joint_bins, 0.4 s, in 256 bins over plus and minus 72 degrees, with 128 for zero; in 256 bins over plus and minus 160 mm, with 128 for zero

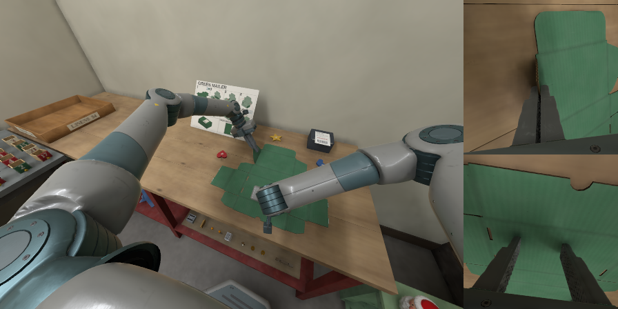R joints 94 2 -120 123 -134 83 -51, 513 46 19, 56 3 -83, -5 100 0, 60. L joints 90 33 -116 59 -40 56 10, 760 203 33, 4 -56 -83, 5 -82 56, 2. Torso joints 667. Base. Head 26 43. Camera 127 38 598, 65 32 -68, 44 -90 0

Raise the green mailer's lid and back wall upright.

128 128 128 128 128 128 128 119 134 142 131 152 124 112 126 0 128 128 128 128 128 128
